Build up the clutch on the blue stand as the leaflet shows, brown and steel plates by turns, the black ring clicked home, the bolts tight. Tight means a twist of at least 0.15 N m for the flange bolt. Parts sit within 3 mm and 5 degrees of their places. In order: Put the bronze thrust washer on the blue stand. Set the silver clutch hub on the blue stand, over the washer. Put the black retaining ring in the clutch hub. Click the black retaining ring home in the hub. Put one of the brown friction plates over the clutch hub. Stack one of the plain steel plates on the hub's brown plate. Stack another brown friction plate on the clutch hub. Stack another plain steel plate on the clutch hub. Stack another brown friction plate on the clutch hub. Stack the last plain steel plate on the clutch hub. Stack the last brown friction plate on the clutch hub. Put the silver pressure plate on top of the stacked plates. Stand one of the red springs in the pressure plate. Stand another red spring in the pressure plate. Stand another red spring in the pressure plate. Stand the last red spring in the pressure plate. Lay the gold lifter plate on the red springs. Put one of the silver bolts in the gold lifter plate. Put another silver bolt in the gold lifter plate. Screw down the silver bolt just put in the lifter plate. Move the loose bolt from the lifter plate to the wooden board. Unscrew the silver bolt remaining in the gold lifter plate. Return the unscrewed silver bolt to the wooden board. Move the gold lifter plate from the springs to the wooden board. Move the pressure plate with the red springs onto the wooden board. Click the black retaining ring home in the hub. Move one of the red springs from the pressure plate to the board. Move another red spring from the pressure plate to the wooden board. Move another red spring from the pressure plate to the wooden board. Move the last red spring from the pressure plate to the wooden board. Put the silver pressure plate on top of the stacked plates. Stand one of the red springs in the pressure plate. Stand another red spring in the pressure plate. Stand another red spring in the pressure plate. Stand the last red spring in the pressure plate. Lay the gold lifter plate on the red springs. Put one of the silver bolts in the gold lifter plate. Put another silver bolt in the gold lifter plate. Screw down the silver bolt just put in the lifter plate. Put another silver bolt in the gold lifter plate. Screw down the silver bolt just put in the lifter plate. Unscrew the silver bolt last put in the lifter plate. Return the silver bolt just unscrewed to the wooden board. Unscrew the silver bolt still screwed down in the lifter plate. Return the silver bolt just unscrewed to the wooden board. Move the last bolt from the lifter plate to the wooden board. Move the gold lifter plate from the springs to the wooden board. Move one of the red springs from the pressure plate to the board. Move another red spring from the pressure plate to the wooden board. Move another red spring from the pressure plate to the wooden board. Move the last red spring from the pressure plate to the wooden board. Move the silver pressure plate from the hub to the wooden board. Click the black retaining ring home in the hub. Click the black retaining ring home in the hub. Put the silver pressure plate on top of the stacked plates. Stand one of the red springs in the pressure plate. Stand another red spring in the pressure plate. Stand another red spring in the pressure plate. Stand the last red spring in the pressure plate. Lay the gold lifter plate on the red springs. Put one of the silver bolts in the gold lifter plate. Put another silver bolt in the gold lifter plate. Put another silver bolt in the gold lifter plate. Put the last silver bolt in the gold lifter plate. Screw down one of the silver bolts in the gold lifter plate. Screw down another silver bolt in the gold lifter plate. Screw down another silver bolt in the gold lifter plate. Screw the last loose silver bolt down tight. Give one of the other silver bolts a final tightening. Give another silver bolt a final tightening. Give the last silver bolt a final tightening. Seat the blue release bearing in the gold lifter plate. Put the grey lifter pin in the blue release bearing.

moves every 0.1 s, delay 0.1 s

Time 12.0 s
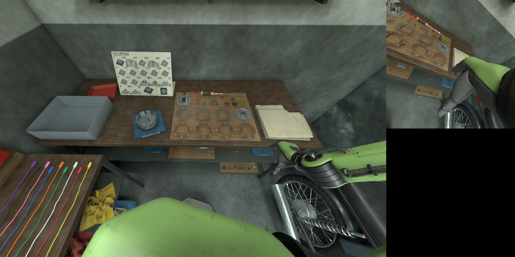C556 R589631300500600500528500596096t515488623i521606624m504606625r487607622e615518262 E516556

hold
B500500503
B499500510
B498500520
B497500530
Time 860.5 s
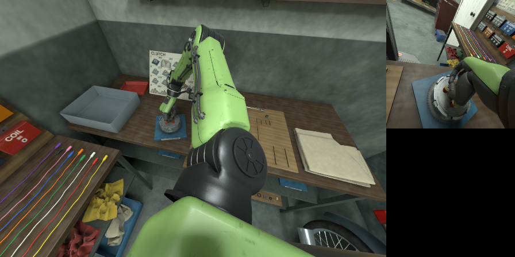C552 R473638372510599494431502428000t515542603i521553608m507544570r490541562e513539355 E434552

Rt496493502i503506500
Rt498495501i502505500
Rt501496501i498504500
Rt505497500i495502500
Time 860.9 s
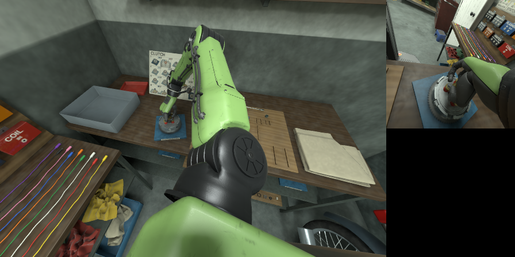C552 R473638373510599494431502428001t512535605i525558608m507544570r490541562e512539355 E434552

Rt507498500i494501500
Rt505500500
Rt502503499i498496499
Rt500506498i500492498
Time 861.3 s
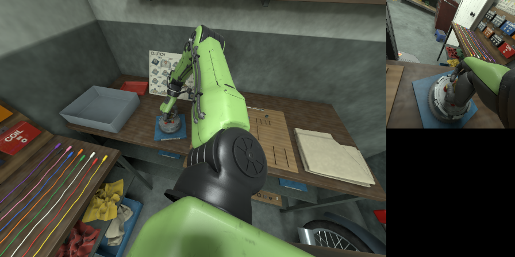C552 R473638373510599494431502428005t518532605i519560608m507544570r490541562e513539355 E434552

Rt500508498i501490498
Rt499506499i501492498
hold
hold
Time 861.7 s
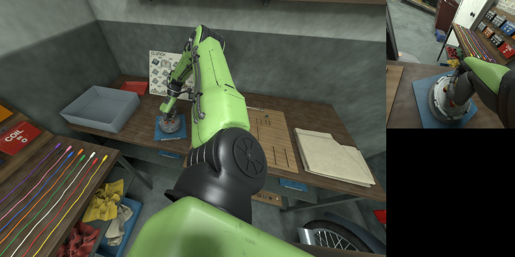C552 R473638372510599494431502428000t518540604i519554607m507544570r490541562e513539355 E434552

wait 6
Rt501499500i501498498
Rt501496501i500503500
Rt501493502i500507501
Rt500493502i499507501
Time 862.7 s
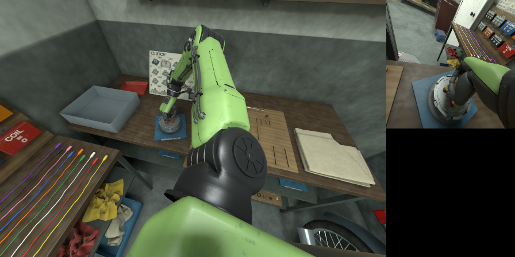C552 R473638372510599494431502428000t518540604i519554607m507544570r490541562e513539355 E434552

hold
hold
hold
hold
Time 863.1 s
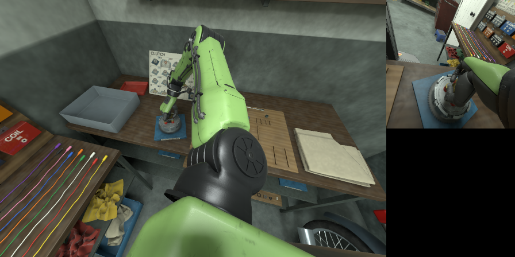C552 R473638373510599494431502428005t518533606i518561608m507544570r490541562e513539355 E434552

Rm500500501r500500501
Rt500499501i500501500m500499504r500499503
Rr500499504
Rt499505500i500495499
Ri500495500r500500501
Ri501495500
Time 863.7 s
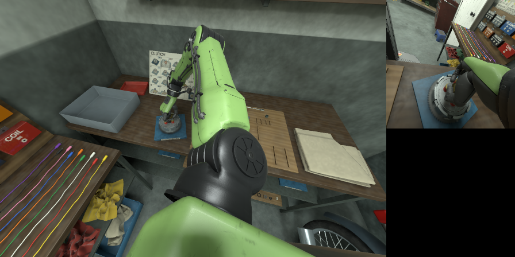C552 R473638373510599494431502428002t517534607i518559608m507543574r490540566e513539355 E434552

Rt500498500i500495500
Ri500499499
Rt501501498i501497498m500500499r500500498
Rt501503498i501497498m500500497r500500497
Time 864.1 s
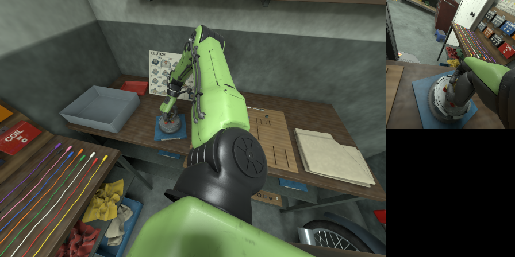C552 R473638373510599494431502428001t517534607i519556608m507543574r490540566e513539355 E434552

Rt501504498i501496498r500500497
R500500500t500505498i500495498m500500497r500500497
Rm500500497r500500497
Ri501494497m500500497r500500497
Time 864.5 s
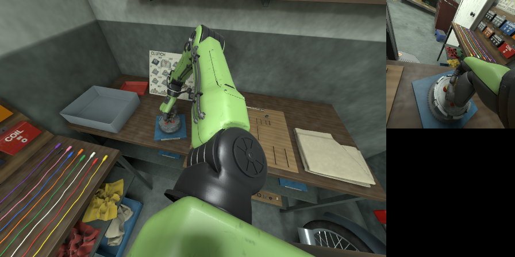C552 R473638373510599494431502428000t517535606i519556608m507543571r490540562e512539355 E434552

Rt501506497m500500497r500500497
Rm500500497r500501497
hold
Rm500500497r500501498
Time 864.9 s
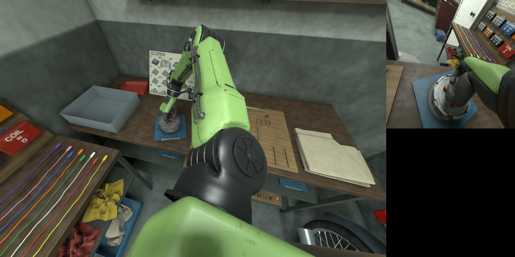C552 R473638373510599494431502428000t518535606i519556608m507543567r490541558e512539355 E434552

hold
hold
Rm500501498r500501499
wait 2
Rt501505498i501496498m500500501r500499501
Rt500499500i500503500m500499503r500499502
Rt500498500i500505500r500499503
Rm500500503
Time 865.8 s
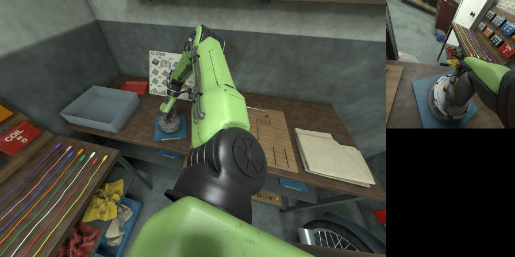C552 R473638373510599494431502428000t518535606i519556608m507544564r490541557e512539355 E434552

Rt501498500m500500503r500500502
Ri499501500r500500502
Rm500500502
Rt501502499i500497499r500500502
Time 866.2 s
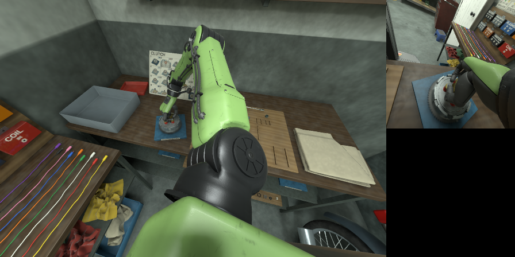C552 R473638373510599494431502428005t519532606i518561608m507543568r490541560e512539355 E434552

Rt500505499i501493499m500500501
Rt500508498i501490498m500500501
Rt498507498i501491497
Rm500500501
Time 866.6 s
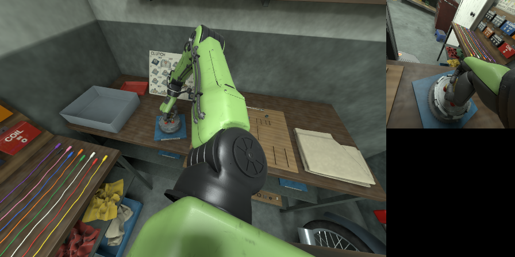C552 R473638373510599494431502428000t519535606i518556608m507543569r490541562e512539355 E434552

Ri502493496
Rt499507497
Rt499508497r500500501
Rt498508497i502493497
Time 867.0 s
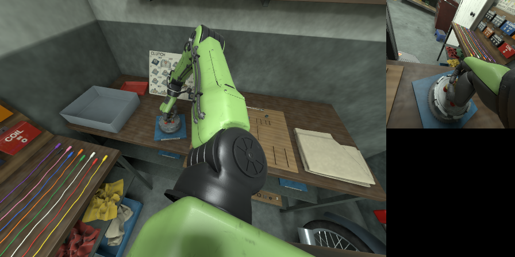C552 R473638373510599494431502428000t516535606i520555608m507543570r490541562e512539355 E434552

Ri502492497
Rt499509497m500500501
hold
Rt497501499i502499499
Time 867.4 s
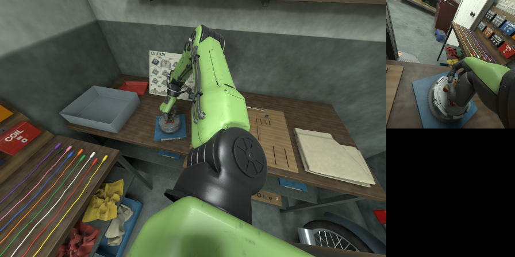C552 R473638373510599494431502428000t513537607i524554609m507543571r490541563e512539355 E434552

Rt496499499i503501499
Rt495498499i503503499
Rt498497500i502504500
Rt503497500i497504500
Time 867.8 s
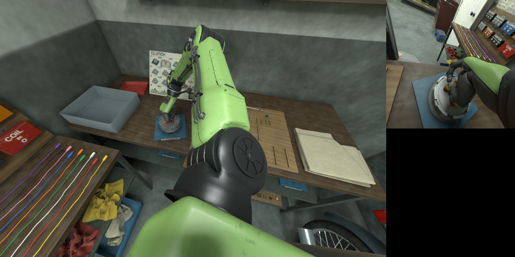C552 R473638373510599494431502428000t508536606i527556608m507543571r490541563e512539355 E434552

Rt508497500i493504500
Rt510498500i492503500
Rt507500500i494500500
Rt503503499i498496499
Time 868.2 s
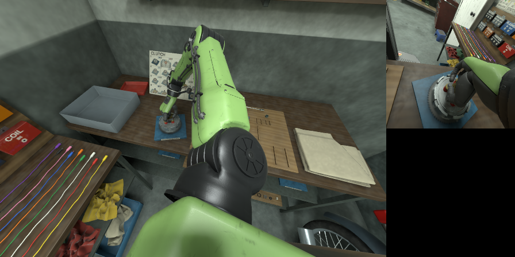C552 R473638373510599494431502428004t517533606i520560608m507543571r490541563e512539355 E434552

Rt501507498i500491498
Rt500508497i501491497
Rt499507498i501492497
hold
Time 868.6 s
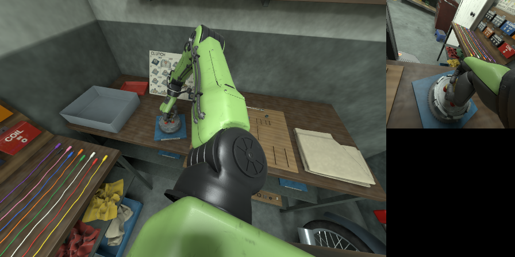C552 R473638373510599494431502428000t518535606i519556608m507543571r490541563e512539355 E434552

hold
Rt500506497
Ri502493497
Rt499507497
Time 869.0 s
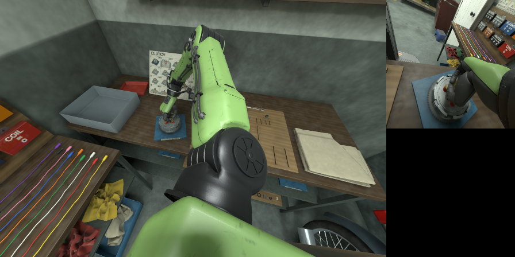C552 R473638373510599494431502428000t517535607i519555608m507543571r490541563e512539355 E434552

hold
hold
Rt500507496
Rt499499499i501502499
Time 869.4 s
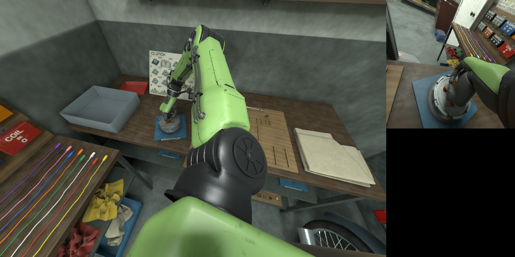C552 R473638373510599494431502428000t516536607i520555608m507543571r490541563e512539355 E434552

Rt499498499i502505499
Rt499497499
Rt501497500i500504500
Rt502498500i497502500
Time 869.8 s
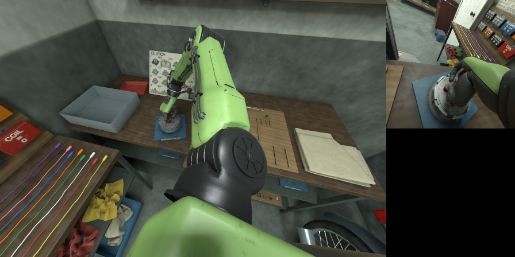C552 R473638373510599494431502428003t515533606i522559607m507543571r490541563e512539355 E434552

Rt503499500i496501500
Rt503500500i497499500
Rt502502500i499496500
Rt501505499i501492499
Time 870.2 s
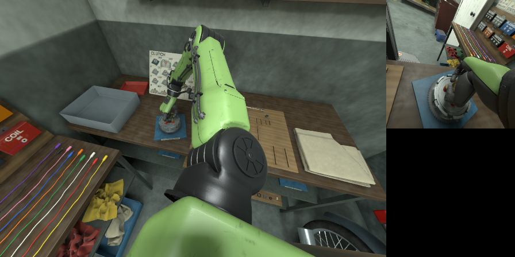C552 R473638373510599494431502428004t518532606i518560607m507543571r490541563e512539355 E434552

Rt500508498i501490498
Rt499507498
Ri501493497
Rt499507497
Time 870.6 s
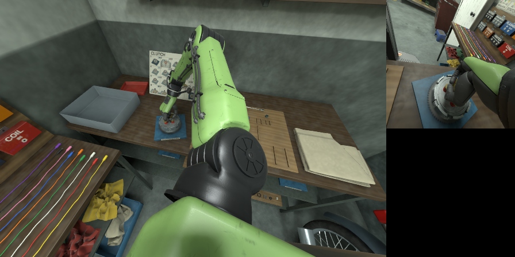C552 R473638373510599494431502428000t518535607i519555608m507543571r490541563e512539355 E434552

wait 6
Rt501506497i501495497
Rt501502498i501499498
Rt500498499i500504499
Rt500497499i501505500
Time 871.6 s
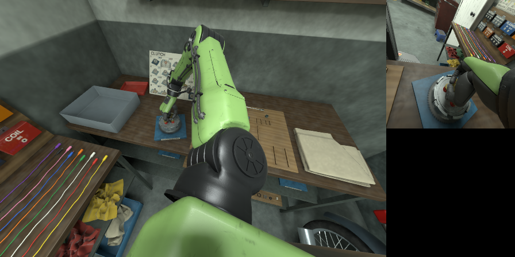C552 R473638373510599494431502428000t518535607i519556608m507543571r490541563e512539355 E434552

Ri500504501
hold
hold
hold
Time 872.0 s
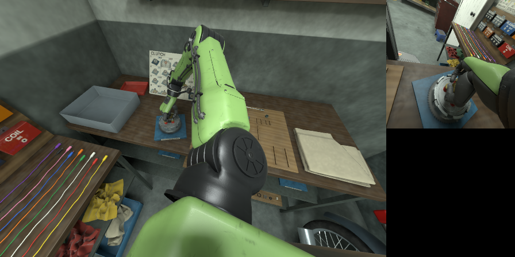C552 R473638373510599494431502428004t518532606i519560608m507543571r490541563e512539355 E434552

Rm500500501r500500501
Rt500499501i499502500m499500503r500499503
Rr500499503
Rt500503501i500495500
Rt499505500i500495500m500500501
Ri500494500
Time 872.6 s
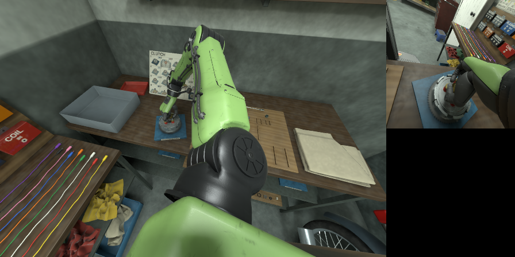C552 R473638373510599494431502428003t518533607i519559608m506543574r490540566e512539355 E434552

Rt500503500i501494500
Rt501500500i501494499
Rt500499499i500498498
Rt500503497i500497496m500500497r500500498
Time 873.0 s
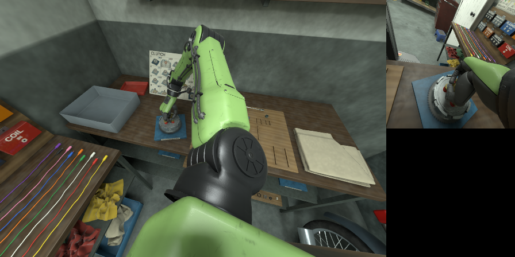C552 R473638373510599494431502428000t518535607i519555609m506543574r490540566e512539355 E434552

Rt501505496i501496496r500500497
Rm500500497
Rt500506498i501494498m500500497r500500497
Rm500500497r500500497
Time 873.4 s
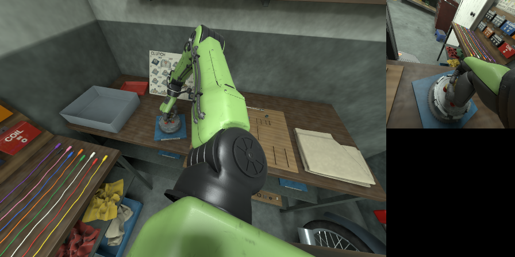C552 R473638373510599494431502428000t518535606i519555608m506543571r490540563e512539355 E434552

Rm500500497
Ri501494497m500500497r500500497
hold
Rt501506497m500500497r500501497
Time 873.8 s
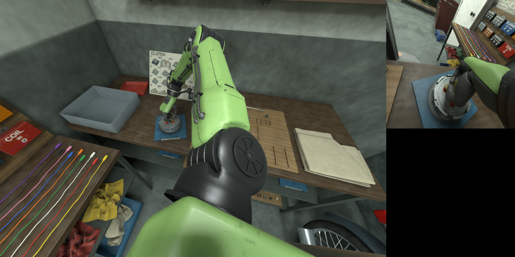C552 R473638373510599494431502428000t517535607i519555609m506543567r490540559e512539355 E434552

hold
hold
Rm500501498r500501499
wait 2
Rm500501499r500501499
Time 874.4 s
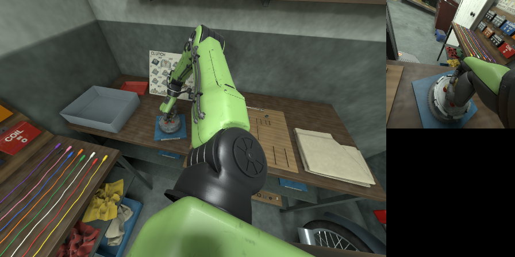C552 R473638373510599494431502428000t518535607i519555609m506544563r490542557e512539355 E434552

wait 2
Rt501503498i501498498m500499502r500499502
Rt500498500i500504500m500499503
Ri500505500r500499503
Rt500497500m500500503
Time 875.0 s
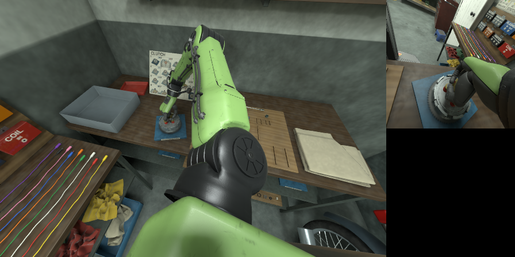C552 R473638373510599494431502428001t518535606i519557608m506544565r490542558e512539355 E434552

Rt501498500i499502500r500500502
Rm500500502r500500502
Rt501500500i500499500
Rt500503499i500496499m500500501r500500502
Rt500506498i501492498m500500501
Rt500509498i501490498
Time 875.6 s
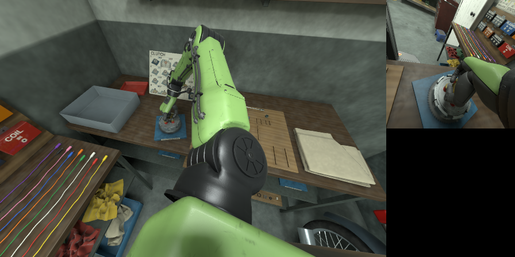C552 R473638373510599494431502428003t519533606i518559608m506544568r490542561e512539355 E434552

Rt499507499i502492498m500500501
Rm500500501
Rt498507497
Rt498508496i501493496m500500501
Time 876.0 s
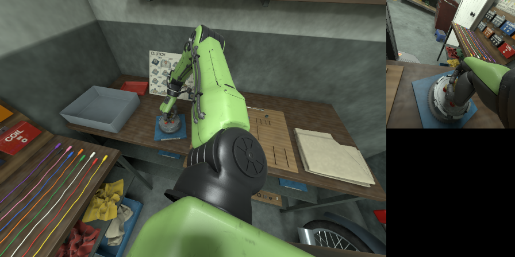C552 R473638373510599494431502428000t518535607i520555609m506544569r490542562e512539355 E434552

Rt498508496r500499501
Rt498508496i501492496
Rt499509496
Rt499509496
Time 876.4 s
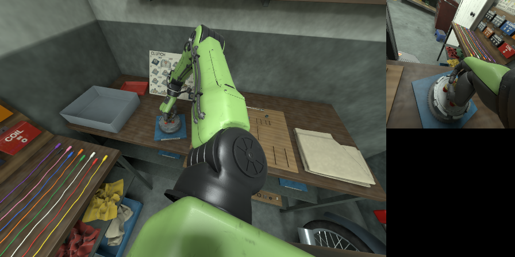C552 R473638373510599494431502428000t515536607i521555609m506544570r490541562e512539355 E434552

Ri499492496
Rt497501499i503499499
Rt495499499i504501499
Rt496498499i504502499
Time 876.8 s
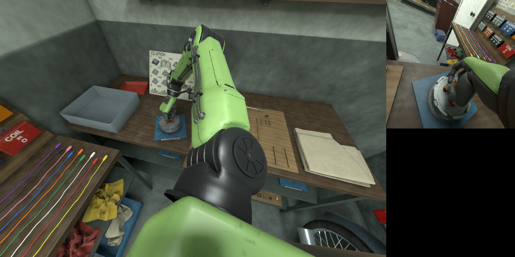C552 R473638373510599494431502428000t512537607i524554609m506544570r490541563e512539355 E434552

Rt500497500i501504500
Rt505497500i496504500
Rt508497500i492504500
Rt508498500i492503500
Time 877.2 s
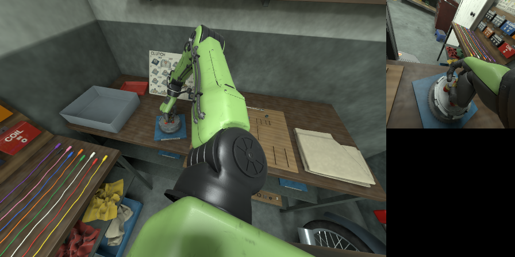C552 R473638373510599494431502428001t511534606i526557608m506544570r490541563e512539355 E434552

Rt505501500i495499500
Rt503504499i499494499
Rt501508498i501490498
Rt499508498i502490497
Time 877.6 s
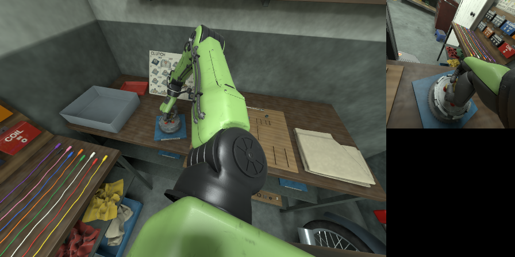C552 R473638373510599494431502428002t518534606i518558608m506544570r490541563e512539355 E434552

hold
hold
Rt499508496
Rt499508496i501493496
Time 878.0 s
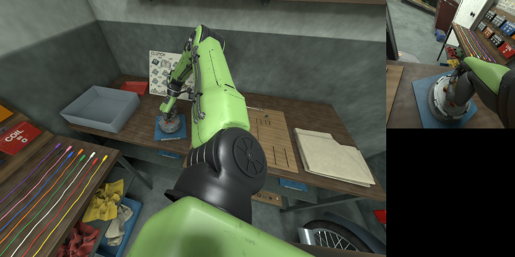C552 R473638373510599494431502428000t517535607i520555609m506544570r490541563e512539355 E434552

Ri502493496
Rt499509496i502492496
hold
Rt499509496i499492496
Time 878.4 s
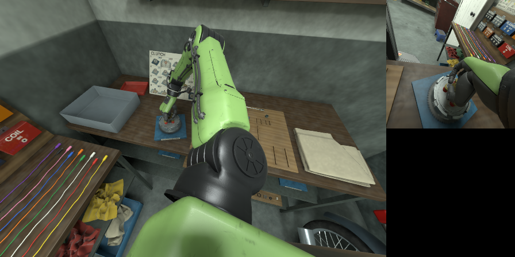C552 R473638373510599494431502428000t515536607i523554609m506544570r490541563e512539355 E434552

Rt497502500i501499500
Rt496500500i502501500
Rt496498500i503503500
Rt498497500i502504500
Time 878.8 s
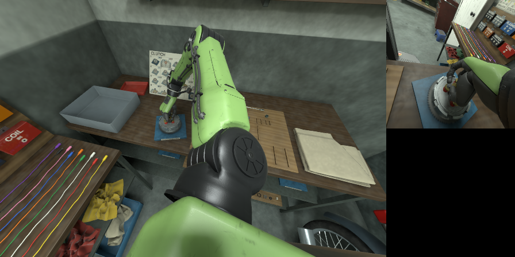C552 R473638373510599494431502428000t511537607i525553609m506544570r490541563e512539355 E434552

Rt503497499i498504499
Rt507497499i493504499
Rt509498500i491503500
Rt507499500i494501500
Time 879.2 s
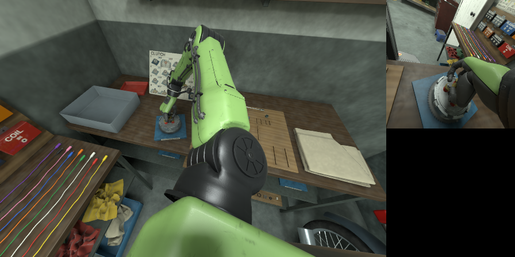C552 R473638373510599494431502428002t512534606i524558608m506544570r490541563e512539355 E434552

Rt504503499i498496499
Rt501507498i501491498
Rt500509498i501490498
Rt498507498i501492498
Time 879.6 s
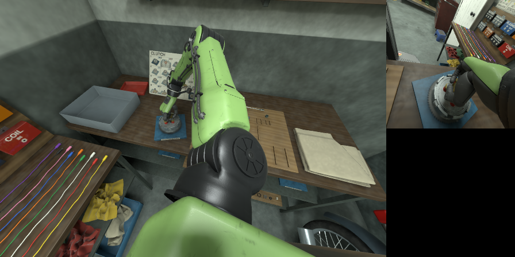C552 R473638373510599494431502428001t519535606i519556608m506544570r490541563e512539355 E434552

Ri501492497
Rt499508496i502492496
Rt499508496
Rt499508496i502493496
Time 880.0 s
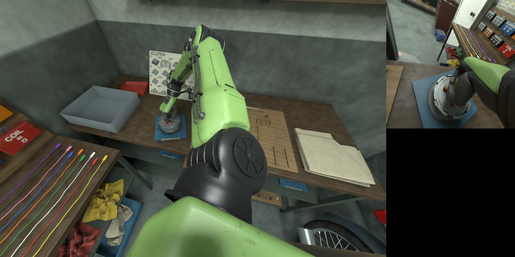C552 R473638373510599494431502428000t516535607i519555609m506544570r490541563e512539355 E434552

Rt499509496
Ri501492496
Rt499509496i501492496
hold
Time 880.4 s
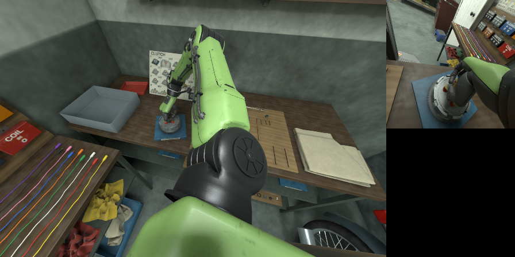C552 R473638373510599494431502428000t515536607i521555609m506544570r490541563e512539355 E434552

Rt496500499i503500499
Rt496499499i504502499
Rt497498500i503503500
Rt501497500i500504500
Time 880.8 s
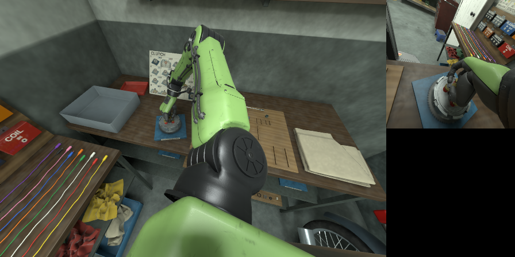C552 R473638373510599494431502428000t511536606i525554608m506544570r490541563e512539355 E434552

Rt505497500i495504500
Rt508498500i492503500
Rt507499500
Rt505501500i497498500
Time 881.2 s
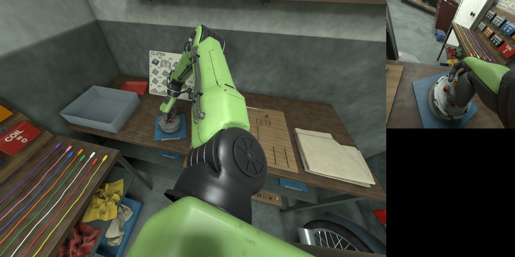C552 R473638373510599494431502428003t514533606i522559608m506544570r490541563e512539355 E434552

Rt502505498i500493498
Rt500508497i501490497
Rt498508498i501491497
hold
